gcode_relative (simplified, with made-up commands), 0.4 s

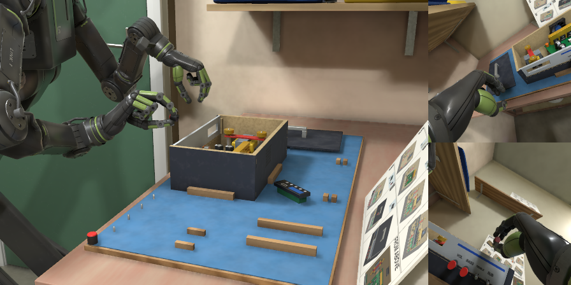R 359 -216 149, 96 -15 -23, 23 -1 97, 9, tips 15 33 124, 24 57 125, 6 57 126, -10 43 56, -22 42 51. L 420 40 136, 17 -3 -98, -97 17 -18, 18, tips 15 -31 124, 24 -63 126, 6 -63 125, -10 -40 66, -22 -39 59. Base. Camera 384 -1222 390, 7 95 -29, 100 -7 -1

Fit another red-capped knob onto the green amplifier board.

T1 G91 G1 X-20.0 Y8.6 Z-54.6 A-7.6 B-8.4 C3.3 S0.0
